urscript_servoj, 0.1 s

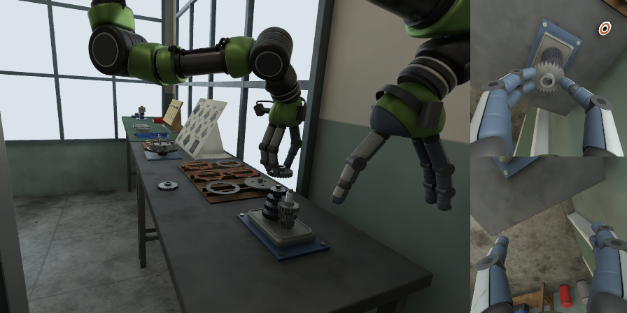R joints -8 49 27 6 -116 8, 637 -135 188, 0 0 -100, 100 0 0, 126, tips 0 -75 146, 12 74 147, -12 74 147. L joints -23 8 89 -36 -79 -116, 538 96 165, -1 1 -100, 76 65 0, 37, tips 0 25 145, 12 -28 147, -12 -30 147. Torso joints 808. Base. Camera 387 -473 319, 8 97 -24, 100 -7 6
servoj([-0.1371, 0.8510, 0.4791, 0.0967, -2.0210, 0.1479]) # right
rq_move(0) # right
set_thumb([0.000, -0.075, 0.146]) # right
set_index([0.012, 0.074, 0.147]) # right
set_middle([-0.012, 0.074, 0.147]) # right
servoj([-0.4036, 0.1481, 1.5475, -0.6286, -1.3854, -2.0197]) # left
rq_move(181) # left
set_thumb([0.000, 0.025, 0.145]) # left
set_index([0.012, -0.028, 0.147]) # left
set_middle([-0.012, -0.030, 0.147]) # left
set_torso([0.808])
set_base([0.000, 0.000, 0.0000])

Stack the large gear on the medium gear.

servoj([-0.1373, 0.8475, 0.4864, 0.0974, -2.0248, 0.1486]) # right
servoj([-0.4444, 0.2107, 1.4342, -0.6316, -1.3286, -1.9917]) # left
rq_move(211) # left
set_thumb([0.000, -0.010, 0.127]) # left
set_index([0.012, 0.001, 0.136]) # left
set_middle([-0.012, 0.001, 0.135]) # left
set_base([0.000, 0.000, -0.0002])
